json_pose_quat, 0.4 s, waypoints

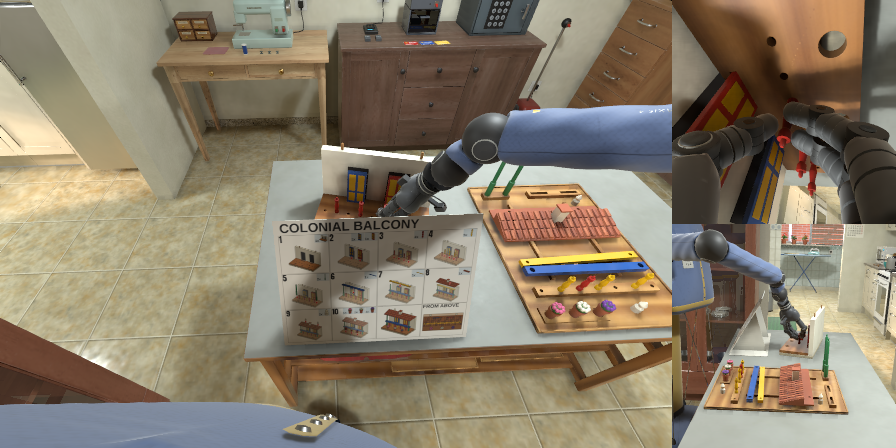R 736 109 860, 24 44 -86, -97 18 -18, 8, tips 0 -17 176, 15 8 176, -15 18 179. Base. Camera 129 25 1482, 60 25 -76, 38 -93 0
{"arm": {"position": [0.736, 0.109, 0.860], "rotation": [0.244, -0.633, 0.729, 0.090], "gripper": 0.008, "thumb": [0.000, -0.017, 0.176], "index": [0.015, 0.008, 0.176], "middle": [-0.015, 0.018, 0.179]}, "base": [0.000, 0.000, 0.000]}

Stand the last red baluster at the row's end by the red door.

{"arm": {"position": [0.736, 0.109, 0.862], "rotation": [0.243, -0.635, 0.728, 0.086], "gripper": 0.019, "thumb": [0.000, -0.022, 0.176], "index": [0.015, 0.020, 0.178], "middle": [-0.015, 0.021, 0.179]}, "base": [0.000, 0.001, 0.000]}
